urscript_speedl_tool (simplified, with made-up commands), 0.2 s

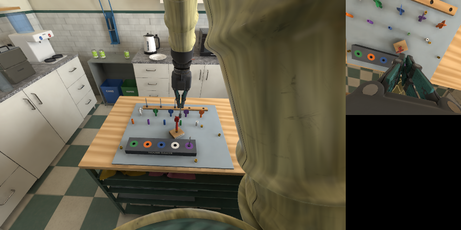R 37 392 543, 1 100 0, 100 -1 -6, 5. Base. Head -23 41. Camera 636, 0 66 75, 100 0 0

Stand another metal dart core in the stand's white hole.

speedl(in_tool([-0.208, -0.053, 0.123, 0.01, 0.00, -0.02]), a=5)
rq_move(255)
set_base([0.000, 0.000, 0.00])
set_head([0.00, 0.00])
